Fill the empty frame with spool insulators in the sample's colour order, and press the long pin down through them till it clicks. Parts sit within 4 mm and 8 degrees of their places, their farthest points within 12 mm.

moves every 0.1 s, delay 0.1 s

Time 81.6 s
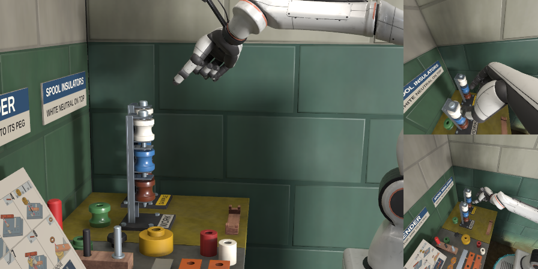C511 R487537629430571509512500599037t521526677i522607678m509562605r486556594l470555585e627511558

hold
hold
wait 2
R500501500
hold
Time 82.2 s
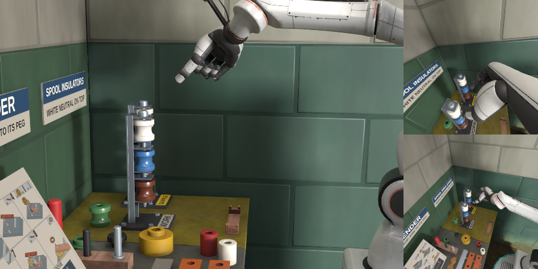C511 R487537629431572509512500599037t521526677i522607678m509562605r486557594l470555585e627511558

hold
hold
hold
hold
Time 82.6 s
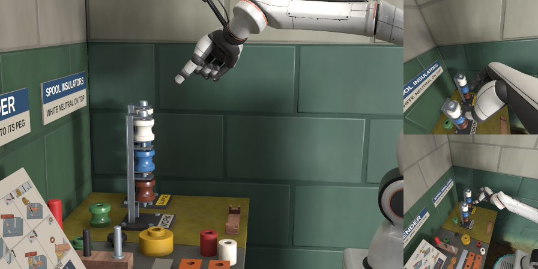C511 R487537629431572509512500599037t521526677i522607678m509562605r486557594l470555585e627511558

hold
hold
hold
hold
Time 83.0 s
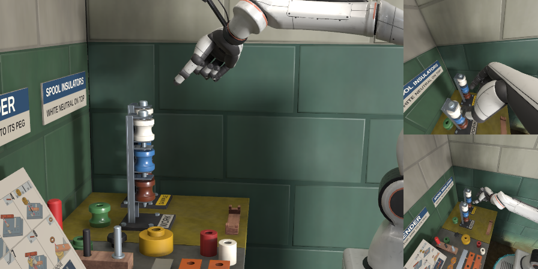C511 R487537629431572509512500599037t521526677i522607678m509562605r486557594l470555585e627511558

done
